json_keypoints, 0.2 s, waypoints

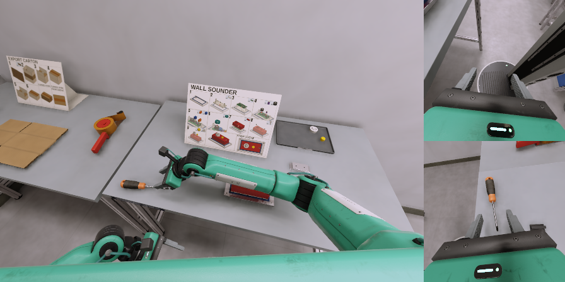R 469 187 83, 11 72 -68, 99 -15 0, 55. L 197 110 34, -19 -74 -65, -97 26 -1, 81. Base. Head -2 49. Camera 132 -2 684, 66 -3 -75, -4 -100 0
{"right": {"points": [455.2, 100.2, 165.2, 432.0, 192.6, 83.2, 505.8, 181.1, 83.4]}, "left": {"points": [219.9, 198.2, 111.5, 148.0, 122.9, 33.3, 245.3, 96.6, 34.3]}, "base": [0.0, 0.0, 0.000], "head": [-0.040, 0.849]}

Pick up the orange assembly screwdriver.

{"right": {"points": [458.0, 147.9, 152.9, 433.9, 241.9, 73.1, 507.9, 231.7, 73.6]}, "left": {"points": [220.1, 197.7, 111.8, 148.2, 122.5, 33.6, 245.5, 96.4, 34.1]}, "base": [-0.1, -0.5, 0.000], "head": [-0.041, 0.849]}
